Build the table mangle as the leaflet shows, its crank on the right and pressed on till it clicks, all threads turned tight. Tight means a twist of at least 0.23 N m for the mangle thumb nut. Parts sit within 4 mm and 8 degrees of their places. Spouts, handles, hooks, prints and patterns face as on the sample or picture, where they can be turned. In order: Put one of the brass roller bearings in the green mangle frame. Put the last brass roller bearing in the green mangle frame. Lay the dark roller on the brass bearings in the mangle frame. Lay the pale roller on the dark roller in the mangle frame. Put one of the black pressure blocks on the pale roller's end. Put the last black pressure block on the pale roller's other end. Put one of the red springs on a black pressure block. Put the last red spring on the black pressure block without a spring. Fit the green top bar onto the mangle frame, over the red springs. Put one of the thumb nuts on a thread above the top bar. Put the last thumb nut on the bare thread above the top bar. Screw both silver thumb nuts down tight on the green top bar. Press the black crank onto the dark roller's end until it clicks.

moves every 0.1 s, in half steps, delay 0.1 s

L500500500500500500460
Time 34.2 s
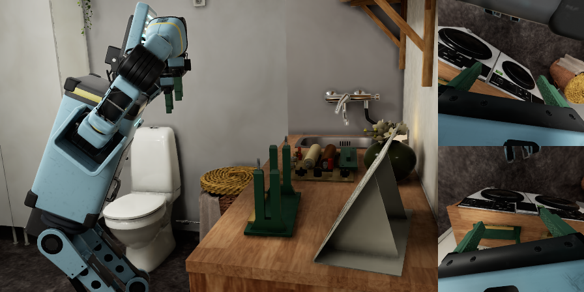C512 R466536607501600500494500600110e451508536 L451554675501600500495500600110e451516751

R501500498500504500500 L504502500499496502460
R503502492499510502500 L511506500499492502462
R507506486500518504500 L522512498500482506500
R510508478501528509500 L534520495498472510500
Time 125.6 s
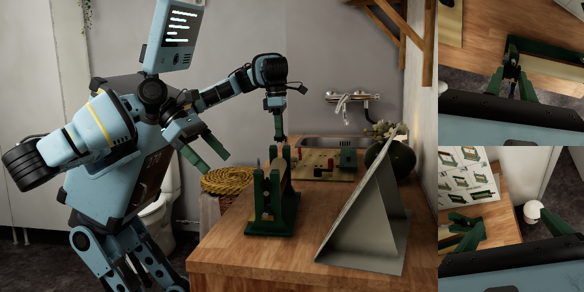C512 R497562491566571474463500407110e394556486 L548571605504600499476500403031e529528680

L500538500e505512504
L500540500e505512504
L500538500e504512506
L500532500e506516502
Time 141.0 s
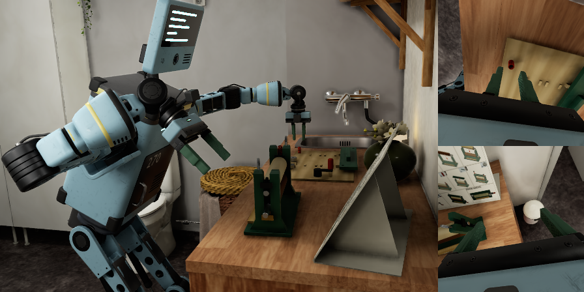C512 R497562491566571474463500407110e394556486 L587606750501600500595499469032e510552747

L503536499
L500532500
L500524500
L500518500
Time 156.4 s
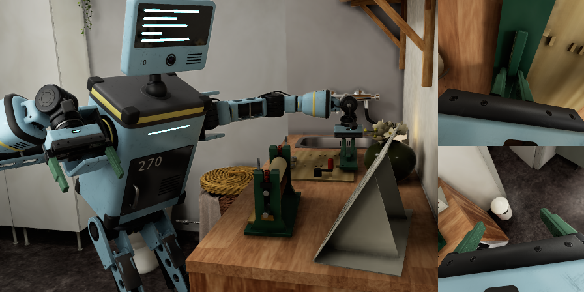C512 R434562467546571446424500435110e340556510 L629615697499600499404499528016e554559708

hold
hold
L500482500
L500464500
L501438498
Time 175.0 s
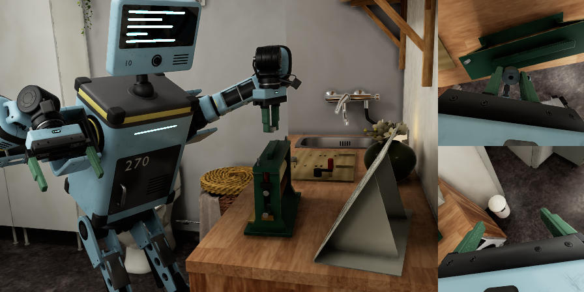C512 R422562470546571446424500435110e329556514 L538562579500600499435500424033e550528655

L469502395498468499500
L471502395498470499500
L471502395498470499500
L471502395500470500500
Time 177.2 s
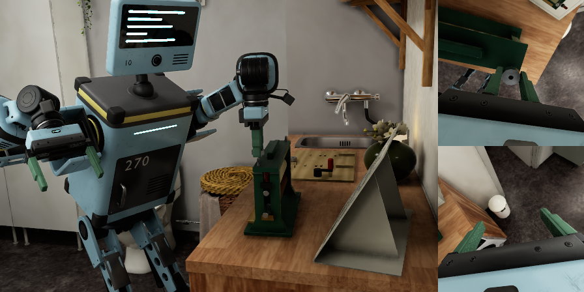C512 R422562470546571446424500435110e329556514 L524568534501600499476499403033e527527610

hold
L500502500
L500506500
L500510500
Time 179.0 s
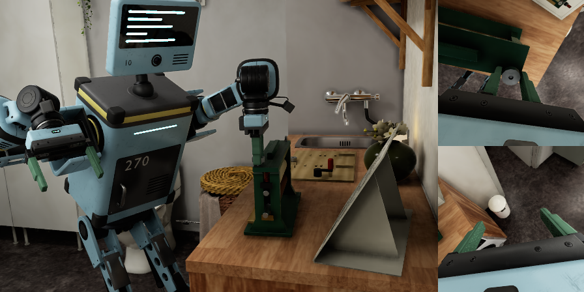C512 R422562470546571446424500435110e329556514 L525573533501600499476499403043e529530610

L501466503
L514458520500494500500
L530460541500486500517
L548474567500480500500
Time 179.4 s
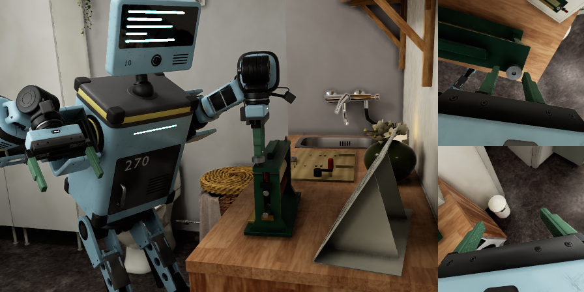C512 R422562470546571446424500435110e329556514 L526566536501600499479499402053e529527611

L559488584500476500500
L564496592500472500500
L564498592502470501500
L562498591502472501500
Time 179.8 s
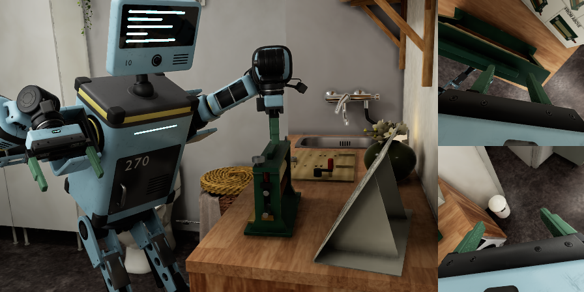C512 R422562470546571446424500435110e329556514 L539563555502600499499499400063e540524628

L562498591500474500500
L565498590500472500500
L565498590502472501500e520504584
L563504589502472501500e516506583
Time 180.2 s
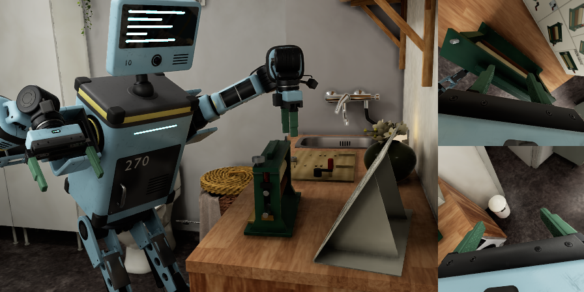C512 R422562470546571446424500435110e328556514 L553563575502600499520499402063e548526648

L561512589502472501500
L562528587500470500500
L559544582500470500500
L553558575500472500500
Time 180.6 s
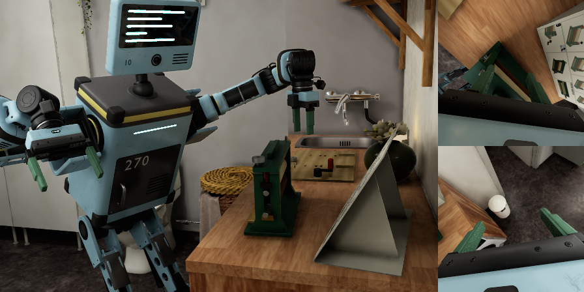C512 R422562470546571446424500435110e328556514 L567568594501600499541499409063e551529666

L547570569502472501500
L544578565502472501500
L544576561500472500500
L539572557500474500500e495528547
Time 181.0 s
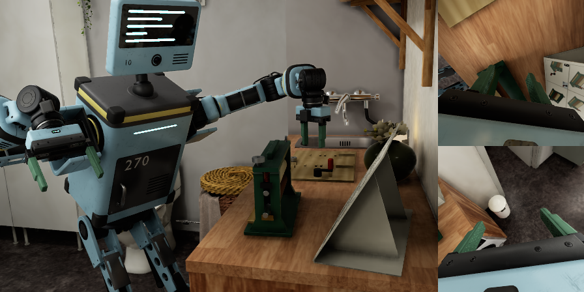C512 R422562470546571446424500435110e328556514 L577583609501600500560500420063e553538680

L535562549500478500500
L524542534500486500500
L514526520500490500500
L505512508
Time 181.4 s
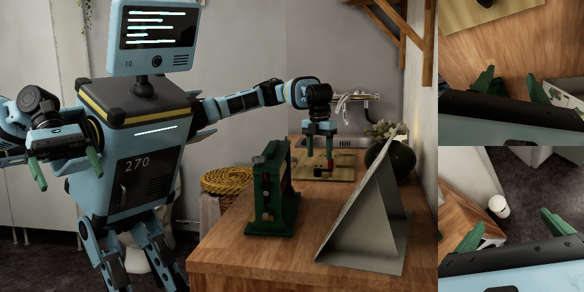C512 R422562470546571446424500435110e329556514 L583595619501600500571500429063e552544688

hold
hold
B500500501
B500502508
B499505521
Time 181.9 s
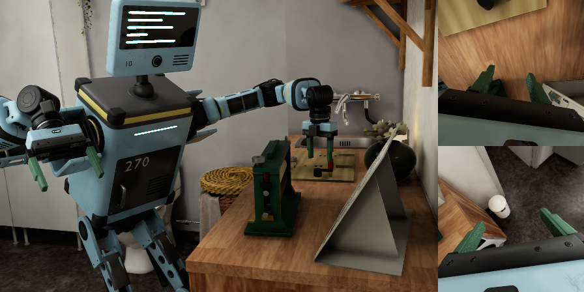C512 R423562470546571446424500435110e329556514 L584596620501600500572500430063e552545689

B498508536
B496511549
B496513559
B495515567
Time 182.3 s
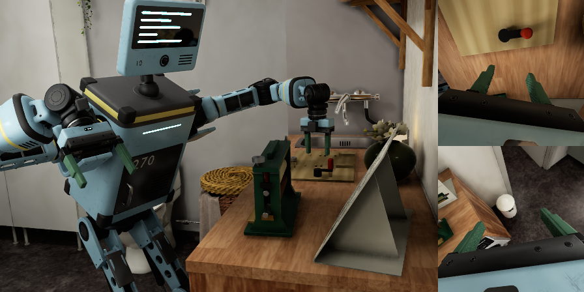C512 R444562475552571452433500426110e343556508 L586596643501600500580500439063e547545705

B495515570
B495515570
L500500500 B495514567
B496513560
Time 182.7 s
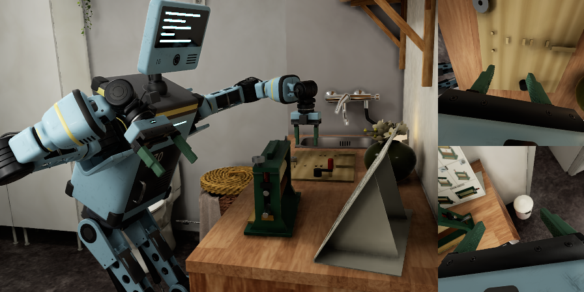C512 R480562491561571464450500414110e373556501 L583596685501600500591500458063e532545737

B496511551
B497509539
B499506525
B500502510
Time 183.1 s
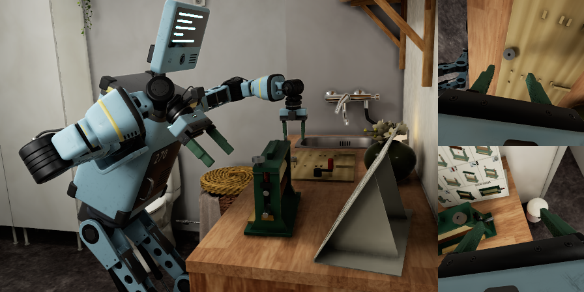C512 R501562506565571473462500407110e397556501 L575596713501600500596500471063e516545758

hold
hold
hold
hold
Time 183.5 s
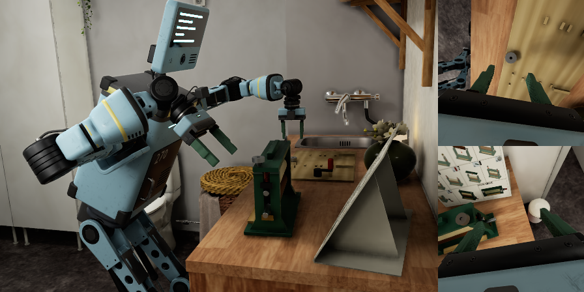C512 R502562506566571474463500407110e399556501 L575596713501600501596500472063e514545760

hold
hold
hold
L500508500
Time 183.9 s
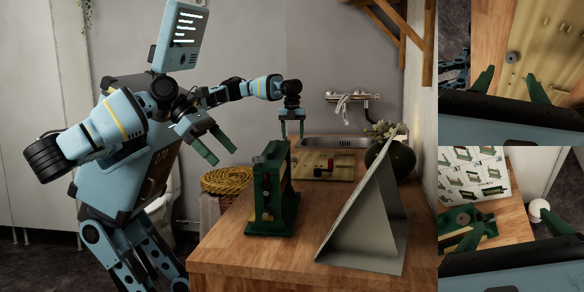C512 R502562506566571474463500407110e399556501 L575596714500600501596500472063e514545760

L501520498
L501532498
L501536498
L501530498
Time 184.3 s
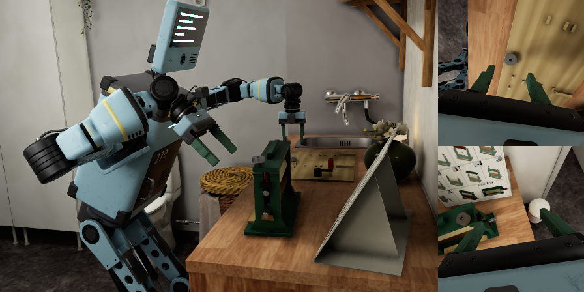C512 R502562506566571474463500407110e399556501 L575601713500600501596500472063e514546760

L501520498
hold
L500502500
hold
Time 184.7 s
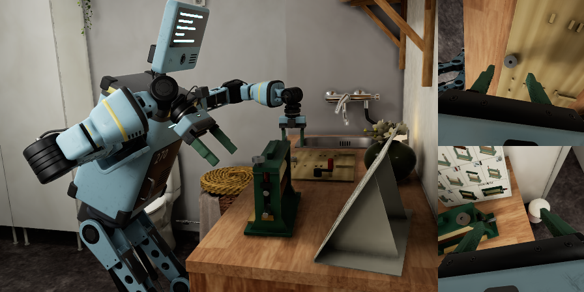C512 R502562506566571474463500407110e399556501 L575604713500600501596500472063e515547760

hold
L499514502500502500486
L499528504500504500500
L498544506500506500500
L500550506500508500500
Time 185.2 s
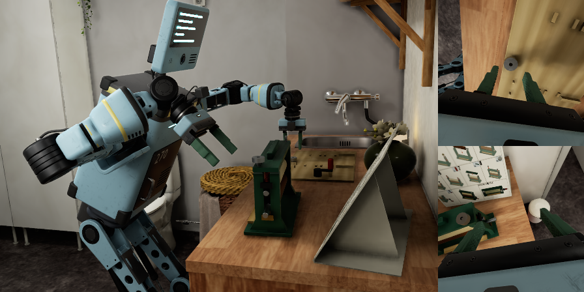C512 R502562506566571474463500407110e399556501 L575609714501600501595500470049e515549761

L499546504
L499538502
L500530500
L500522500
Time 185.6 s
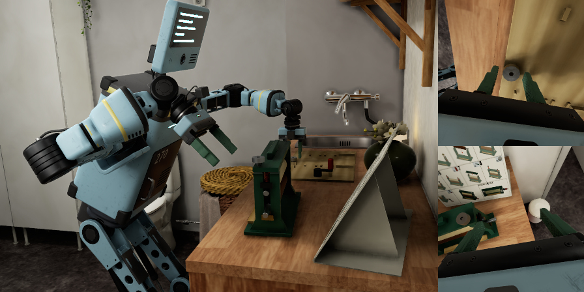C512 R502562506566571474463500407110e399556501 L575618714500600501594500467049e515552761

L500512500
hold
hold
L500500500500500500480
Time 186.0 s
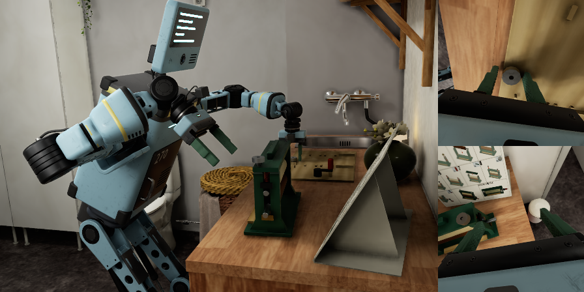C512 R502562506566571474463500407110e399556501 L575620714501600501594500467049e515553761

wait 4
L500500500500500500496
hold
hold
R501500503499494504460 L500482500e500488500
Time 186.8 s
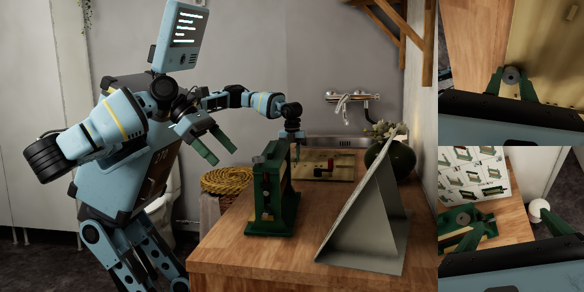C512 R502562506566571474463500407110e399556501 L575620714500600501594500467032e515553761

R504498506497488508460 L501464498
R508496512493482512460 L500446489
R512496515491478518460 L496436477
R512498515490474520471 L489440449500498500500
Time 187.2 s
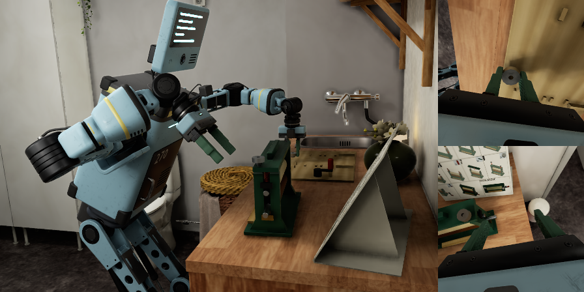C512 R503562508564573477471495404081e402555500 L575614714501600501594500467032e515550761

R512496515488472521500 L482450421
R513496516486472520500 L482456406499498502500e532466454
R515496516487472519500 L481456401499498502500
R515496516487472519500 L479458402500498500500
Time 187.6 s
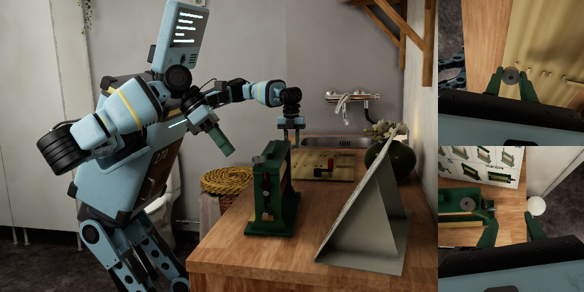C512 R506561511556581482493483402052e409551499 L572602698500600500595500468032e519544754

R515496518489470519500 L479458402500498500500
R515498518489470517500 L479456401
R515498518491470518500 L481456401500496500500
R516498519491470518500 L479456401e522464429
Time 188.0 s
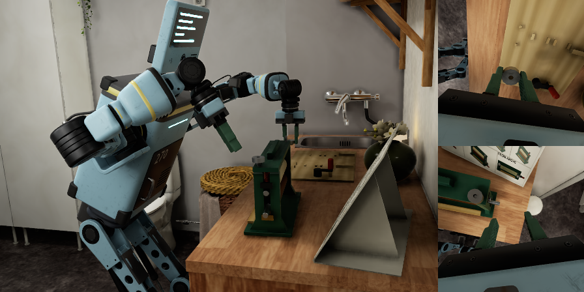C512 R509560515548587486517475405052e418547500 L568593677500600501595500469032e527538741

R516500519493470519500 L479456401498498499500e519466426
R516502521493470519500 L480456403498498499500e516470423
R516502521495470519500e539478510 L480458403e513470418
R516502521495470519500e537478509 L479456401499498502500
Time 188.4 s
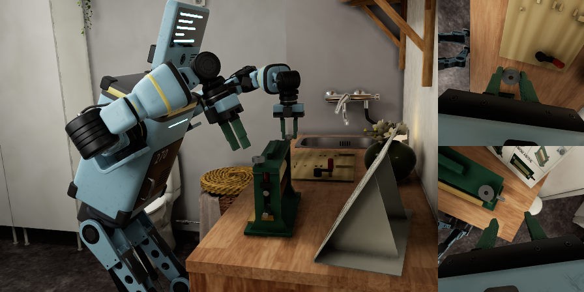C512 R513560519537592491542474413052e427543501 L563583655501600500596500472032e531531725

R516500519496468518500e541482511 L479456401500496500500
R516504519496468516500e541488511 L481460401
R516502521496468516500e540486513 L479460401498498499500
R516502521496468516500e538484514 L479462401
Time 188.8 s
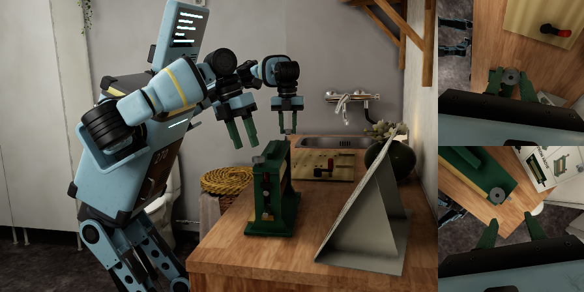C512 R516560524526596495565479427052e435539503 L559574633500600500596500474032e532525705

R515502518498468516500 L481462401498498499500
R515502518499466515500 L483466408
R515504518499466515500 L484472422500498500500
R516502519499466515500 L489480445
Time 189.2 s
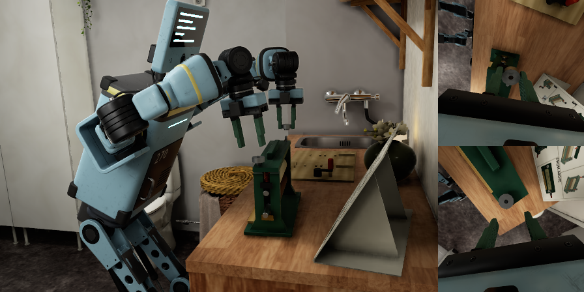C512 R520561528515599498583486446052e444536506 L554565612500600500597500475032e528522683

R516504521501468515500 L493488467
R513504518501472513500 L499494487
R510502514500474511500e524488515
R507500509499482508500e514482514
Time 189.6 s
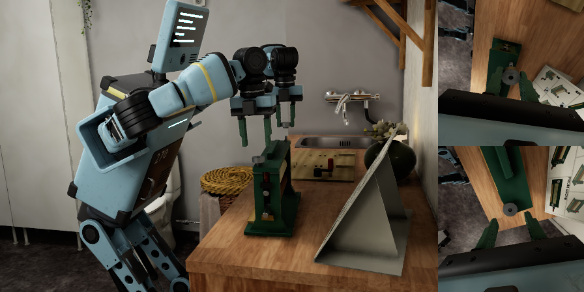C512 R523562532504600500595496468052e452535510 L553562603500600500597500476032e525522674

R504500506499490504500e507484509
hold
R500500500500498500500
hold
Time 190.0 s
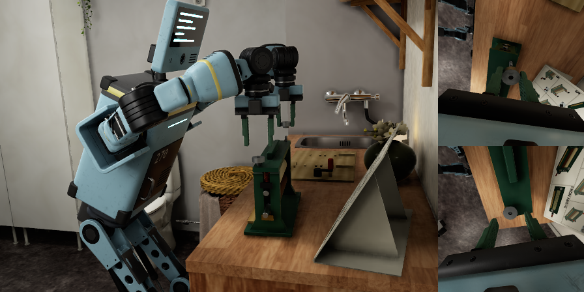C512 R524562533500600500597500477052e454532512 L553562603500600500597500475032e525522674

hold
R498514499 L499512502
R498530499 L499524504
R498540499503500499500 L499528504
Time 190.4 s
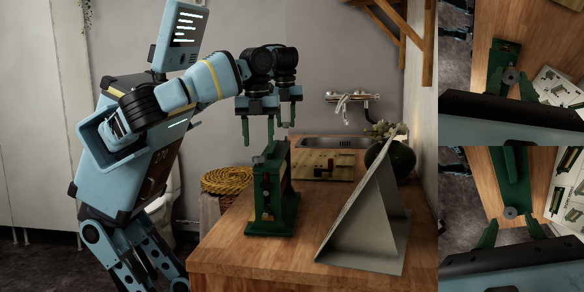C512 R524563533500600500597500478052e454532511 L553563603500600500597500475032e525522674

R497542501 L499522502
R498536499 L499514502
R498526499
R499512502
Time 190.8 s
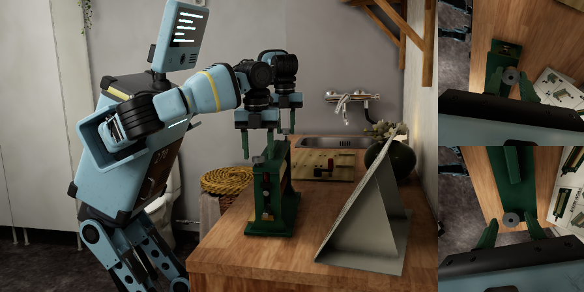C512 R523571533501600501597500478052e452537509 L553568604500600500597500476032e527524676

R500504500
hold
R500500500500500500474
hold
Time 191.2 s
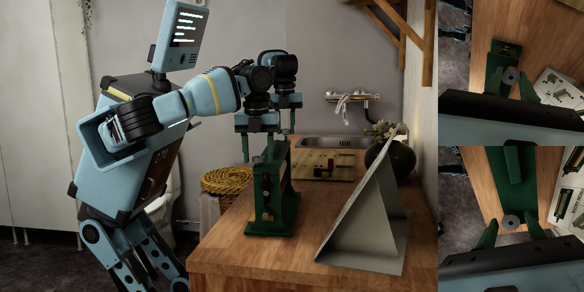C512 R523573533501600501597499478052e452537509 L553568604500600500597500475032e527524676

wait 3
R500500500500500500491
hold
hold
L500502500
L500504500
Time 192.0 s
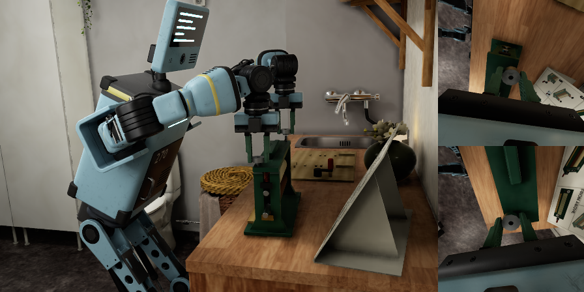C512 R523573533501600501597499478033e452537509 L553568604500600500597500475032e527524676

L500508500
L500510500
L502510501
L500508500
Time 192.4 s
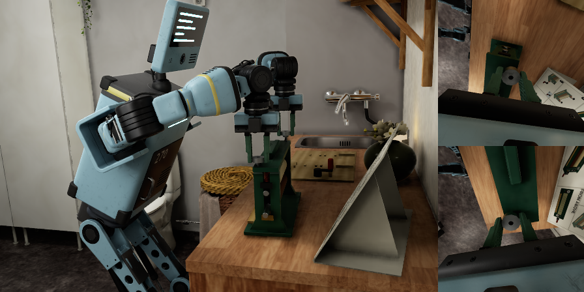C512 R523573533501600501597499478033e452537509 L553570604500600500597500475032e527525676

L500508500
L500510500
L500510500
L500506500
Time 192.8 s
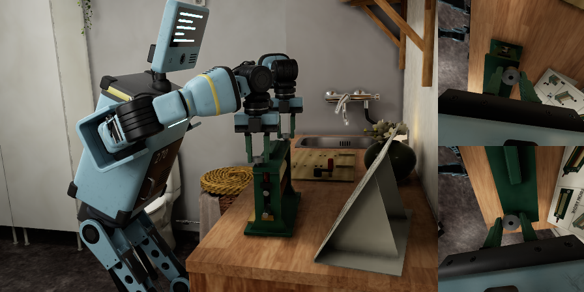C512 R523573533501600501597499478033e452537509 L553572604500600500597500475032e528526676

L500504500
hold
hold
R500500500499530502500 L500502500500542500500
R500500500499560502500e499488504 L500502500500586500500
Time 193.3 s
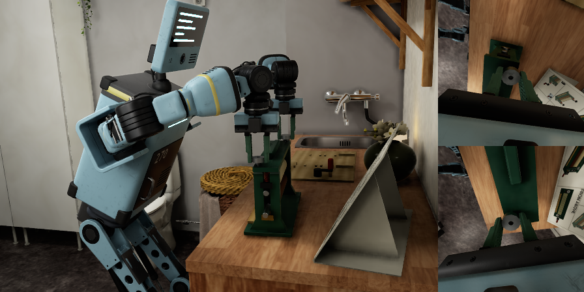C512 R523573533501600501597499478033e452537509 L553573604500600500597500475031e528526677

R500500500499570502500 L500500500500604500500
R500500500499572502500 L498500499500606500500
R500500500499572502500 L498500499500606500500
R500500500499572502500 L497500501498606499500
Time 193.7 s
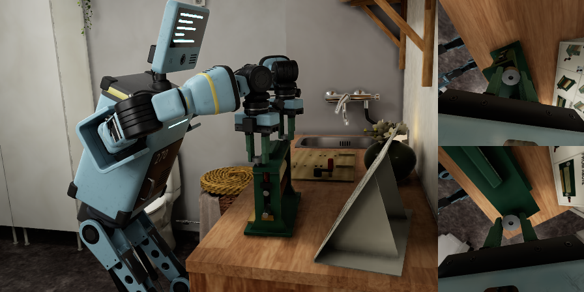C512 R523573533501600501575500434033e451536509 L553573604500600500558500418031e529529676

R500500500499572502500 L497500501498606499500
R500500500501572503500e497488503 L497500501500608500500
R500500500501572503500 L497500501501606498500
R500500500501572503500 L497500501500606500500
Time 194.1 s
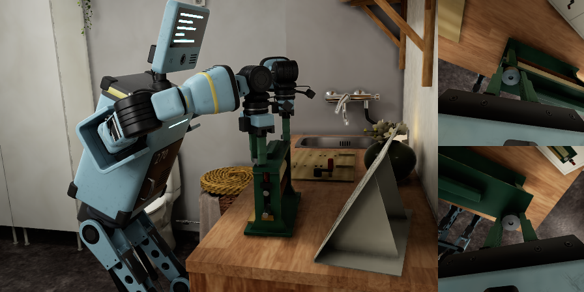C512 R523573533501600500530500405033e451534509 L553573604500600500482500402031e530532676

R500500500501572503500 L497500501500606500500e501502503
R500500500501572503500 L499500504500606500500
R500500500501574503500 L499500504500606500500
R500500500502574501500 L499500504500606500500
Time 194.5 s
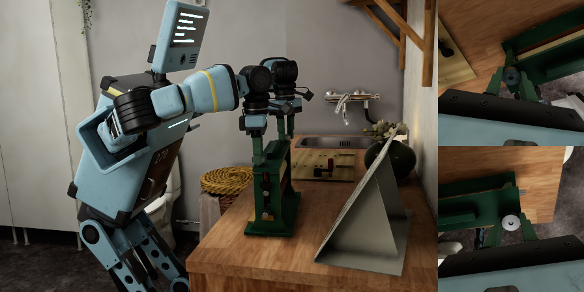C512 R523573533501600500477501403033e451533510 L553573604501600500417500444031e531533676

R500500500502572501500 L499500504500606500500
R500500500502572501500e497488503 L499500504501606498500
R500500500500572500500 L499500504501606498500
R500500500500572500500 L501500503500606500500
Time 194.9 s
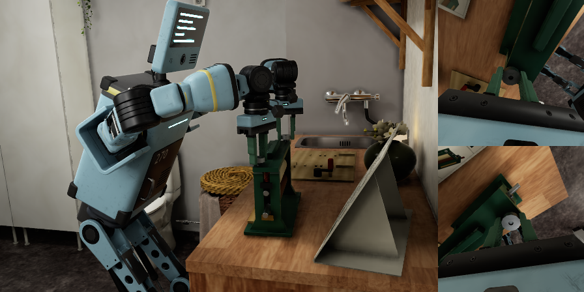C512 R523573533501600500429501429033e450531510 L553573604501600500402501519031e531535676

R500500500502572501500 L501500503500608500500
R500500500501572503500 L501500503501606498500
R500500500501572503500 L501500503501604498500
R500500500499572502500 L501500503501604498500
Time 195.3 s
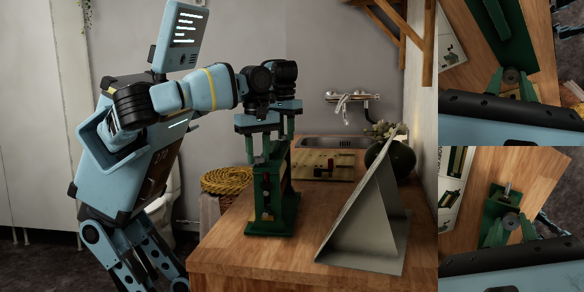C512 R523573533501600501403501477033e450530511 L553573604500600500446500584031e532537676

R500500500499572502500e498484506 L501500503501604498500
R500502500501572503500 L501500503500604500500
R500502500501572503500 L502500501500606500500
R500502500501570503500 L502500501501604498500
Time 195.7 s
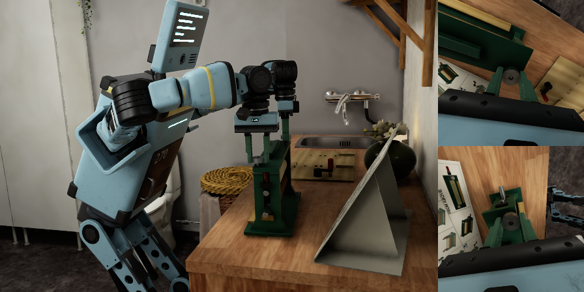C512 R523573533501600501405501531033e449528511 L552573604500600500521500598031e532539675

R500502500501572503500 L502500501499604497500
R500502500501568503500 L502500501500598500500
R500502500501542503500 L502500501500562500500
R500502500501514503500 L500500500500522500500
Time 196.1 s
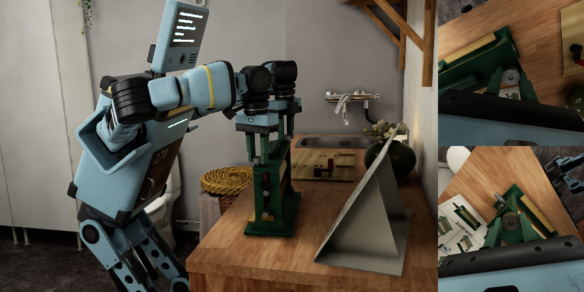C512 R523573533501600500433501575033e449527512 L553574604500600500583500555031e533540675

hold
hold
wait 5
R500502500501500503510 L500502500500500500508
R500502500501500503506
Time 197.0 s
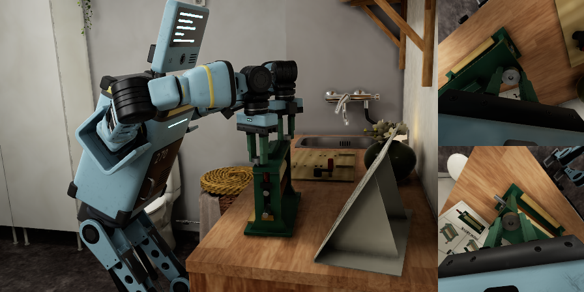C512 R523573533501600500438501579033e449527512 L553574604500600500588500547031e533540675

hold
hold
R500498500500476500500 L500500500500476500500
R500498500501432498500e500500500 L500500500500434500500
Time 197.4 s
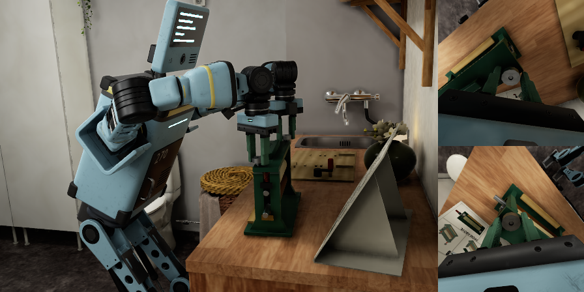C512 R523573533500600501437500577039e450527512 L553574604500600500587500549039e533540675

R500500500501404498500 L500500500500404500500
R500500500500396500500 L500498500500394500500e499490504
R500500500500394500500 L500498500500394500500
R500500500501394498500 L500500500499394502500
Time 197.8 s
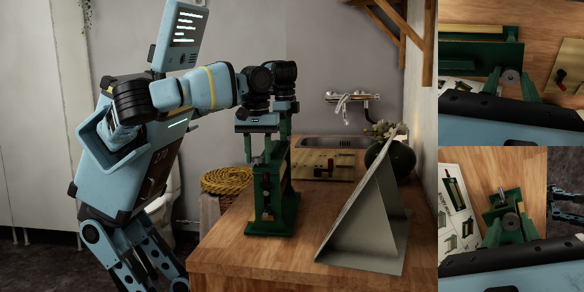C512 R523573533500600501402500518039e450528511 L553573604501600500535500594039e532539676

R498504499501392498500 L500504500499392502500
R500500500501392498500 L500500500500392500500
R500500500500392500500 L498498499500394500500
R500500500500394500500e502504501 L500500500500394500500
